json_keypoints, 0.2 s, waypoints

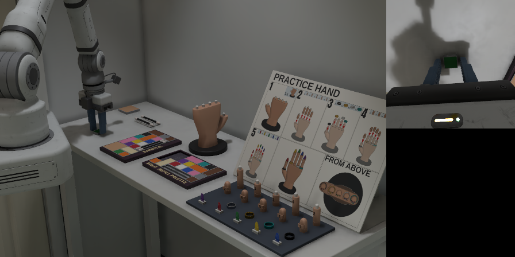R 329 390 18, 0 1 -100, 47 -88 0, 37. Base. Camera -34 -1532 737, 31 88 -35, 94 -35 -4
{"arm": {"points": [328.9, 389.2, 138.1, 315.6, 415.1, 18.3, 342.2, 364.6, 18.0]}, "base": [0.0, 0.0, 0.000]}

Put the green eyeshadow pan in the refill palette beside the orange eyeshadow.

{"arm": {"points": [328.9, 389.2, 138.3, 318.4, 409.8, 18.4, 339.4, 369.9, 18.2]}, "base": [0.1, 0.0, 0.000]}
